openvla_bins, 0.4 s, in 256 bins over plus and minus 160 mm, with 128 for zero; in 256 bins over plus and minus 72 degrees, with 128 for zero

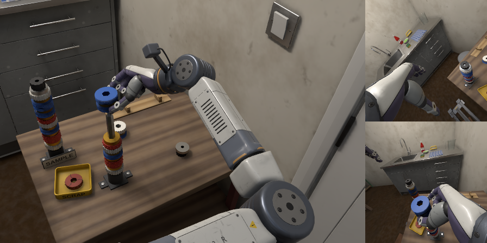R -168 -51 799, -75 63 22, -36 -66 66, 29, tips 16 16 125, 14 76 125, 7 45 63, -10 43 56, -22 42 51. L -485 -141 699, -7 73 68, 25 68 -69, 96, tips 15 12 123, 21 -106 124, 4 -106 125, -13 -107 122, -28 -104 102. Base. Camera 828, 7 -73 -68

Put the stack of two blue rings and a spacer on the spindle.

128 142 142 128 130 129 37 128 128 128 128 128 128 128 128 128 128 128 128 128 128 128 128 128 128 128 128 128 255 128 128 128 128 128 128 128 128 128 128 128 128 128 128 128 128 128 128
